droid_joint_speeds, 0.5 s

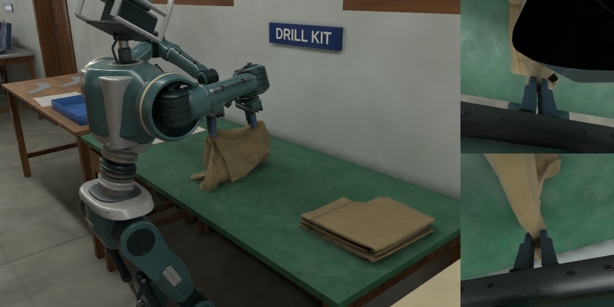R joints 95 -5 -105 59 -89 67 66, 568 92 981, 27 11 -96, -2 99 11, 11. L joints 110 30 -115 118 98 -69 82, 378 92 985, 3 0 -100, -1 -100 0, 5. Torso joints 431. Base. Camera -530 -1280 1519, 55 76 -35, 80 -59 -4

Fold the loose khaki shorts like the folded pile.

[-0.10, 0.10, -0.05, 0.02, 0.01, -0.01, -0.08, 0.94, -0.12, -0.23, -0.06, -0.09, -0.14, 0.11, 0.18, 1.00, 0.000, 0.000, 0.000, 0.000]
